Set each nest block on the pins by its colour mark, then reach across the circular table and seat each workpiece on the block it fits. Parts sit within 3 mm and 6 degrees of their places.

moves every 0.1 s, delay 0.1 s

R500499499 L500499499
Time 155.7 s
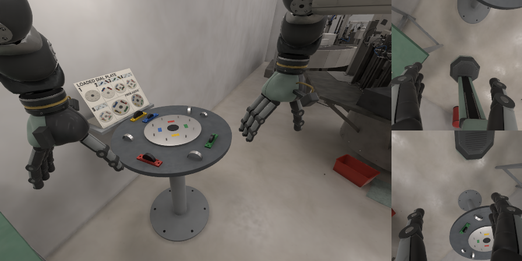C533 R550560346499600501402500482126t500425645i523574647m500574647r477574647e594491285 L437569317499600499598501518126t500576645i523426647m500426647r477426647e392497259

Li500498499r500498499
Li500490495r500490495
Li500486493r500486493
Li500480489r500480489
Li500485491r500485491
Li500487491r500487491
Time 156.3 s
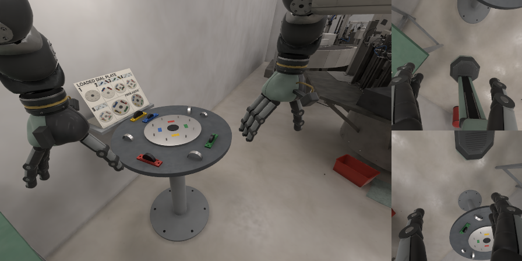C533 R550560346499600501402500482126t500425645i523574647m500574647r477574647e594491285 L437569317499600499598501518126t500576645i523409638m500426647r477409638e392497259

Li500491493r500491493
hold
hold
B502500500
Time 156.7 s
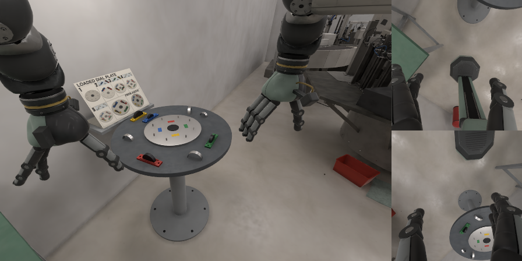C533 R550560346499600501402500482126t500425645i523574647m500574647r477574647e594491285 L437569317499600499598501518126t500576645i523398630m500426647r477398630e392497259

B507499499
L500500499 B514498498
R500501501 B522498497
B528497496
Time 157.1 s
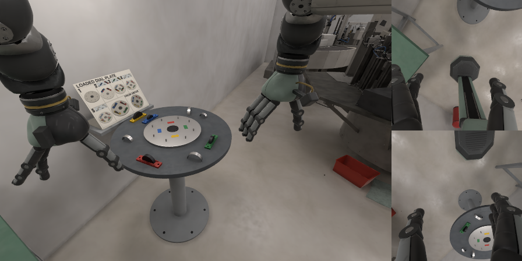C533 R550559347499600501402500482126t500425645i523574647m500574647r477574647e593491288 L437569317499600499598501518126t500576645i523398630m500426647r477398630e391497262

B535496496
B540495495
B545495494
B549495494
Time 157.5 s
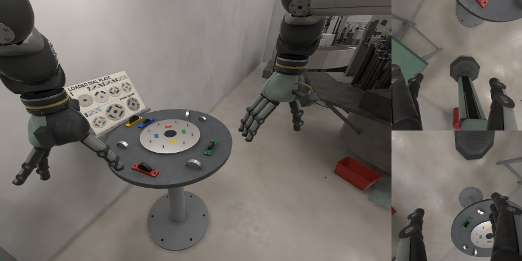C533 R550560347500600501402500482126t500425645i523574647m500574647r477574647e594491288 L437570317499600499598501518126t500576645i523398630m500426647r477398630e392497262

B552494493
B556494493
B556494493
B558493492
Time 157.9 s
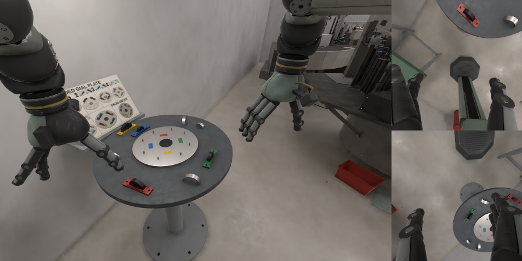C533 R550560346499600501402500482126t500425645i523574647m500574647r477574647e593491288 L437570317499600499598501518126t500576645i523398630m500426647r477398630e391497263

B558493492
B556494493
B554494493
B551494493
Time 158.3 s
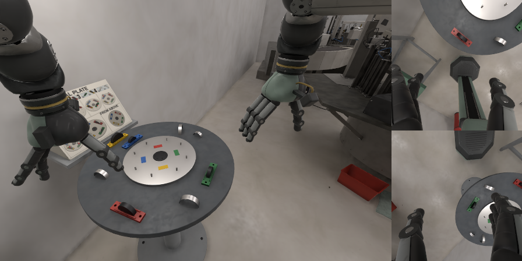C533 R550560346499600500402500482126t500425645i523574647m500574647r477574647e594491287 L438570317499600499598501518126t500576645i523398630m500426647r477398630e391496262

B547495494
B543495495
B537496495
B532496495
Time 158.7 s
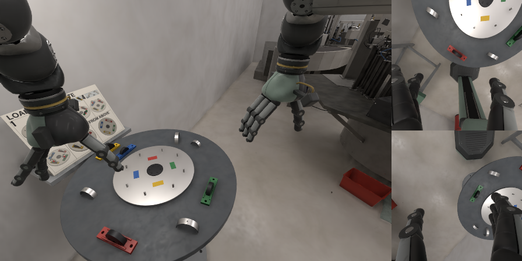C533 R550560346499600500402500482126t500425645i523574647m500574647r477574647e594491285 L438570316499600499598501518126t500576645i523398630m500426647r477398630e391496260

B527497496
B519498498
B512499499
hold
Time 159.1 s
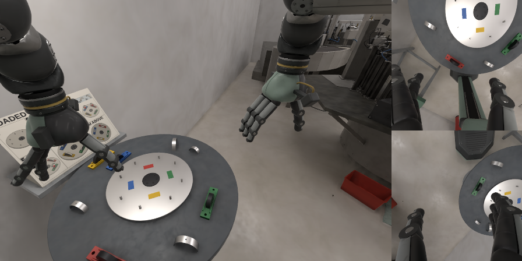C534 R550560346499600500402499482126t500425645i523574647m500574647r477574647e594491284 L438570316499600499598501518126t500576645i523398630m500426647r477398630e391496258

hold
hold
hold
hold
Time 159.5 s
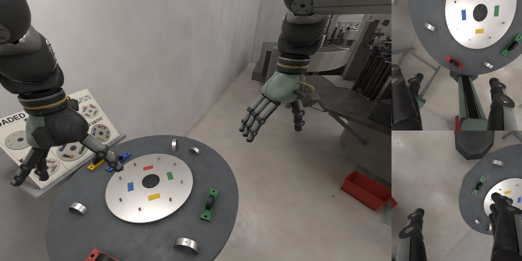C533 R550560346499600501402500482126t500425645i523574647m500574647r477574647e594491285 L438569317499600499598501518126t500576645i523398630m500426647r477398630e391497259

L500508499500496500500t500499500m500502500e499500499
R500499499 L500515494500491500500t500495500m500505500e497499496
L500523489501487500500t500492500m500508500e495500494
L500531487501483500500t500490500m500509500e491507498
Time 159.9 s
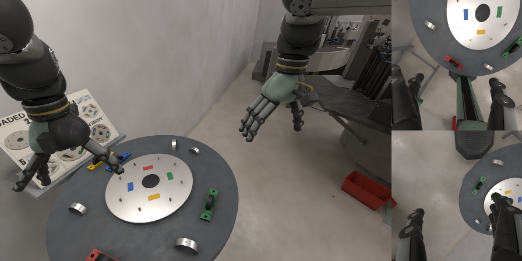C533 R550560346499600500402500482126t500425645i523574647m500574647r477574647e594491284 L438574315499600499596501527125t500572645i523398630m500430647r477398630e390497257

L500541485500477500500t500490500m500510500e486516505
L500548484500474499500t500491500m500511500e483523509
L499552483500472499500t500493500m500511500e483525511
L499554482500471500500t500494500m500511500e484528514
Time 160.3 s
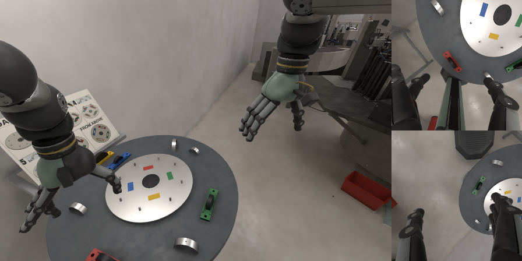C533 R550560346499600501402500482126t500425645i523574647m500574647r477574647e594491285 L438593309500600499582501558101t500561646i523398630m500443647r477398630e383505260

L500552482501472500500t500494499m500511500e486531517
L501548484501474500500t500493499m500511500e489529517
L500542488500477500500t500492499m500511500e494523515
L500535492500481500500t500492500m500512500e497519513
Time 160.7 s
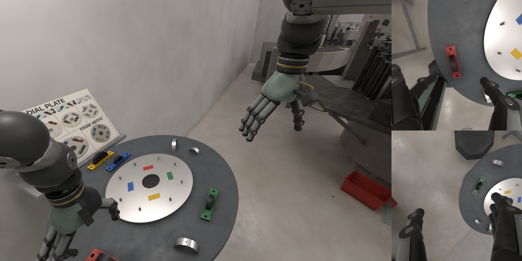C533 R550560346499600501402500482126t500425645i523574647m500574647r477574647e594491285 L438615302499600500552501586081t500554645i523398630m500456647r477398630e379517267

L500524496500487500500t500491500m500512500e498514510
L500516497500491500500t500491500m500512500e499510508
L500508498501495500500t500491500m500512500e499505504
Lt500491500m500512500e500501501
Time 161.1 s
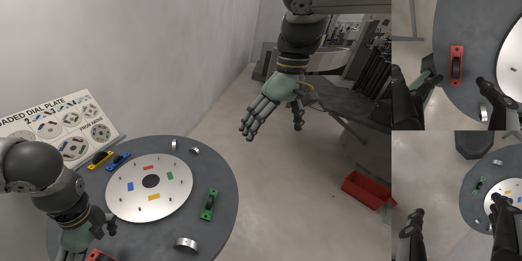C533 R550560346499600501402500482126t500425645i523574647m500574647r477574647e594491284 L437626301500600499535501594058t500545645i523398630m500469647r477398630e379521270

Lt500491500m500506500
Lt500490500m500505500
Lt500489500
Lt500488500
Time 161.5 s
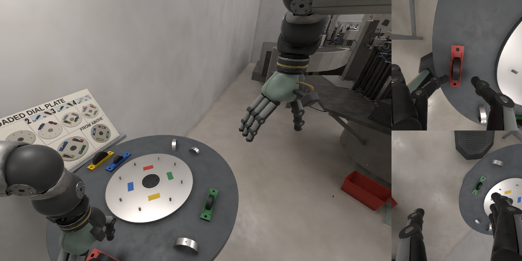C533 R550560346499600501402500482126t500425645i523574647m500574647r477574647e594491285 L437626301500600500534500594039t500535645i523398630m500478647r477398630e379521270

hold
L500498498t500493498i500501501m500513496r500501501
Lt500499500i500500499m500501500r500500499
Lt500497500m500498500
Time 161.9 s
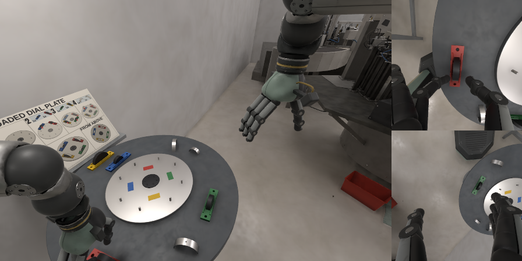C533 R550560346499600501402500482126t500425645i523574647m500574647r477574647e594491284 L437625300500600500535500594021t500525644i523398630m500486645r477398630e379521270

Lt500497500
Lt500497500
L501504499i500498498r500498498
L503510497
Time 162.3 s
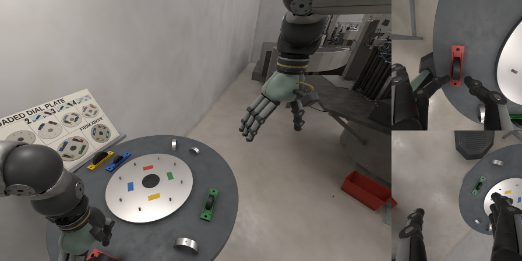C533 R550560346499600501402500482126t500425645i523574647m500574647r477574647e594491284 L437626301500600500535500594025t500523645i523402633m500480646r477402633e379521270

L503517497500500499500i500498498r500498498
L502521498i500495496
L500520499t500497500m500503500r500495495
L500515499t500496500m500505500
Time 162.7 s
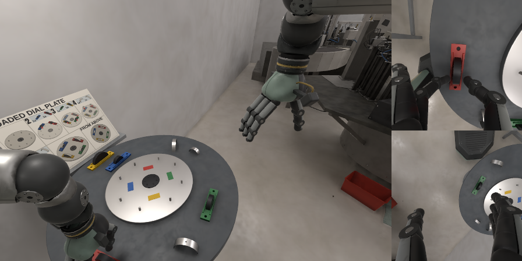C533 R550560346499600501402500482126t500425645i523574647m500574647r477574647e594491284 L438634300501600500535500594024t500522645i523401632m500480646r477403634e379527274

L500508499t500496500
L500503498t500496500i500498498m500505500
Lt500496500m500505500
Lt500496500m500505500
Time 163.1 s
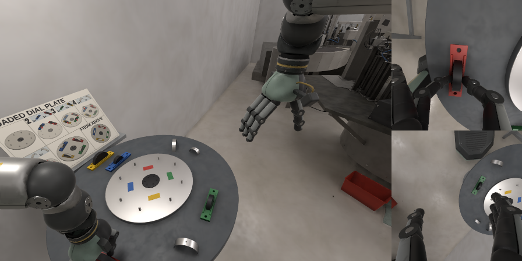C533 R550560346499600501402500482126t500425645i523574647m500574647r477574647e594491284 L438637300501600500535500594015t500518645i523399630m500485647r477402634e379528275

Lt500499500m500501500
Lt500492497i500500499m500512495r500497497
Lt500485493i500502502m500523488r500499500
L500495500500499501500t500480490i500505504m500530483r500503502
L500488501500498501500i500506505r500505504
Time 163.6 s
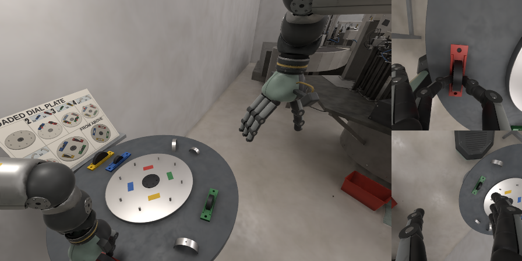C533 R550560346499600501402500482126t500425645i523574647m500574647r477574647e594491284 L438637300500600500534500594010t500516644i523402634m500488646r477403634e379528275

L497482509500494500500t500480491i500506505m500530484r500506505
L491480522500487500500i500506504r500507505e501490495
L485482536500482500500t500481491r500504503e503492499
L481488546500478500500i500502501m500530483r500503502e505498505
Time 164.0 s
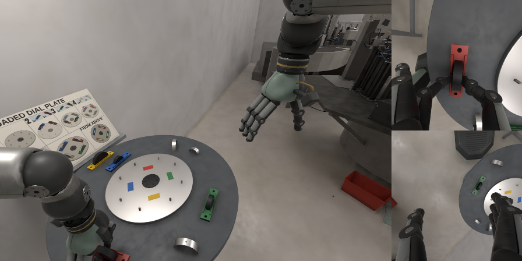C533 R550560346499600501402500482126t500425645i523574647m500574647r477574647e594491285 L435630309500600499518501598010t500515644i523413641m500488646r477410640e379524273

L478491552500476500500e507502509
L478492552500476500500e511503513
L479492550501476500500e514503516
L478492550501476501500e516504519
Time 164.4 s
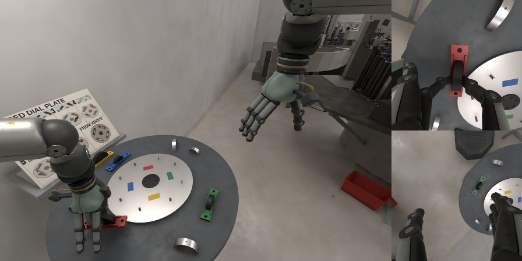C533 R550560346500600501402500482126t500425645i523574647m500574647r477574647e594490284 L426627329500600499485501599009t500515644i523416643m500488646r477412641e383525278

L478493549501476501500r500501501e519506521
L481494545501478500500e520507521
L484494538501482500500e520507520
L488494529501486501500r500499499e518505516
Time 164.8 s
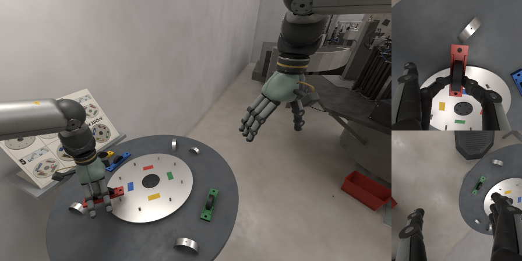C533 R550560346500600501402500482126t500425645i523574647m500574647r477574647e594491284 L417625352501600499450501587009t500515644i523416643m500488646r477413641e391528286

L493496516501492501500
L497497506
L499497500501499500500
hold
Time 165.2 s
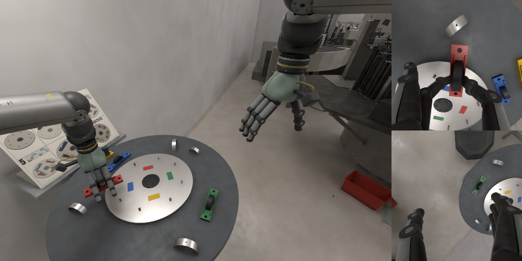C533 R550560346499600501402500482126t500425645i523574647m500574647r477574647e594490284 L415624357500600499444501583009t500515644i523416643m500488646r477415643e394529288

hold
B503501496
B512503483
B525506466
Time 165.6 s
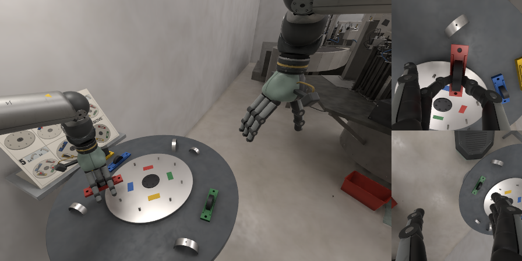C533 R550559346499600501402500482126t500425645i523574647m500574647r477574647e594491285 L415624357500600500443500582009t500515644i523416643m500488646r477415643e394529291

B536509452
L500502504 B541510445
B540509445
B536508451
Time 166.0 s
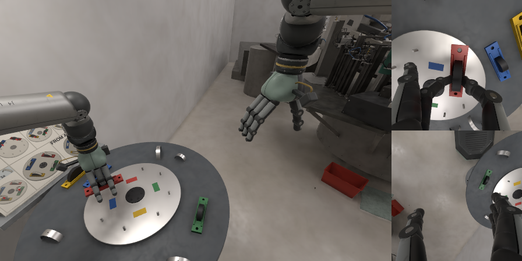C533 R550560346500600500402500482126t500425645i523574647m500574647r477574647e595491284 L415625357500600499443501582009t500515644i523416643m500488646r477415643e395529292

B526506464
B513503481
hold
hold
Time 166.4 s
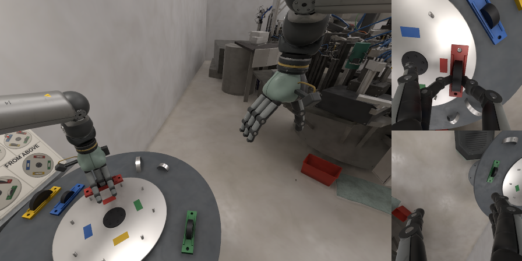C534 R550560345499600500402499482126t500425645i523574647m500574647r477574647e595490282 L415624356500600499443500582009t500515644i523416643m500488646r477415643e394528286

hold
hold
hold
hold
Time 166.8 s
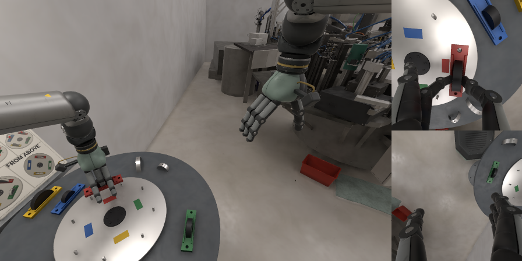C533 R550559346499600501402500482126t500425645i523574647m500574647r477574647e594491284 L415624357500600500443500582009t500515644i523416643m500488646r477415643e394529289

hold
hold
L499502498
L497507499
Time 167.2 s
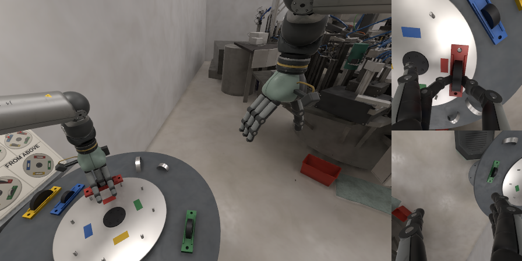C533 R550560346499600501402500482126t500425645i523574647m500574647r477574647e594491284 L415624357500600500443500582009t500515644i523416643m500488646r477415643e394529289

R500500500 L497506500
hold
L501498498
hold
